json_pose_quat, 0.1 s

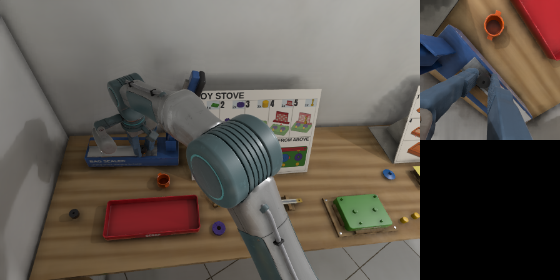R 690 -12 82, 1 1 -100, 5 100 1, 24. Base. Camera 219 172 752, 43 -46 -78, -65 -76 9
{"arm": {"position": [0.690, -0.012, 0.082], "rotation": [0.005, 0.025, 1.000, 0.004], "gripper": 0.024}, "base": [0.000, 0.000, 0.000]}

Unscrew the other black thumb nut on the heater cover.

{"arm": {"position": [0.684, -0.014, 0.082], "rotation": [0.003, -0.227, 0.974, 0.003], "gripper": 0.016}}
